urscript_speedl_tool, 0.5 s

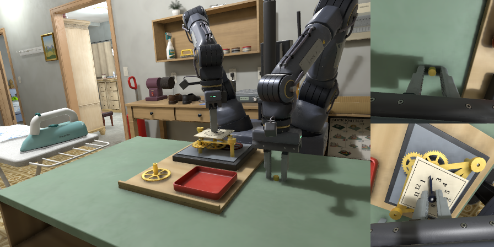R 77 203 810, 0 100 0, 4 0 100, 13. L 214 296 622, 0 100 0, -85 0 53, 28. Base. Camera 311, -2 22 97, 100 8 0

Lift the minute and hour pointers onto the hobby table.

speedl(in_tool([0.057, 0.030, -0.090, 0.00, 0.00, 0.00]), a=5) # right
rq_move(255) # right
speedl(in_tool([-0.006, 0.012, -0.105, 0.00, 0.00, 0.00]), a=5) # left
rq_move(98) # left
set_base([0.000, 0.000, 0.000])
